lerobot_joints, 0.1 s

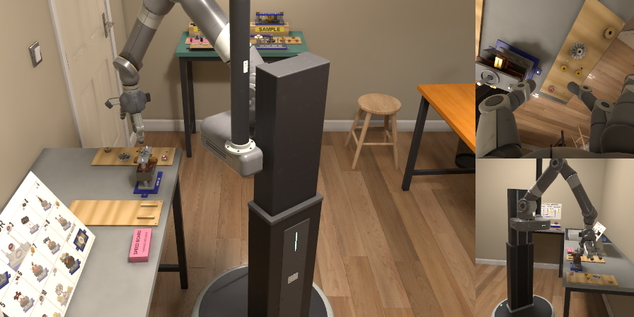R joints -31 35 -4 111 -7 39 28, 510 239 977, 1 -1 -100, 98 -21 1, 61, tips 0 -49 176, 30 125 157, 0 35 178, -30 124 158. Torso joints 879. Base. Camera -1010 834 1863, 69 -49 -54, -58 -82 -1
{"j1.pos": -31.2, "j2.pos": 35.2, "j3.pos": -3.5, "j4.pos": 110.8, "j5.pos": -7.4, "j6.pos": 38.9, "j7.pos": 28.3, "grip.pos": 40, "thumb_x.pos": 0.0, "thumb_y.pos": -49.0, "thumb_z.pos": 176.2, "index_x.pos": 30.3, "index_y.pos": 124.5, "index_z.pos": 157.1, "middle_x.pos": 0.0, "middle_y.pos": 35.1, "middle_z.pos": 178.1, "ring_x.pos": -30.3, "ring_y.pos": 123.7, "ring_z.pos": 158.0, "t1.pos": 878.7, "forward.pos": 0.0, "left.pos": 0.0, "turn_left.pos": 0.0}

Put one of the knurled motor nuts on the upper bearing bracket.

{"j1.pos": -26.5, "j2.pos": 41.2, "j3.pos": -0.2, "j4.pos": 107.2, "j5.pos": -9.8, "j6.pos": 35.4, "j7.pos": 17.5, "grip.pos": 30, "thumb_x.pos": 0.0, "thumb_y.pos": -37.0, "thumb_z.pos": 176.2, "index_x.pos": 30.3, "index_y.pos": 124.6, "index_z.pos": 157.0, "middle_x.pos": 0.0, "middle_y.pos": 31.2, "middle_z.pos": 178.1, "ring_x.pos": -30.3, "ring_y.pos": 124.7, "ring_z.pos": 157.0, "t1.pos": 878.7, "forward.pos": 0.0, "left.pos": 0.0, "turn_left.pos": 0.0}
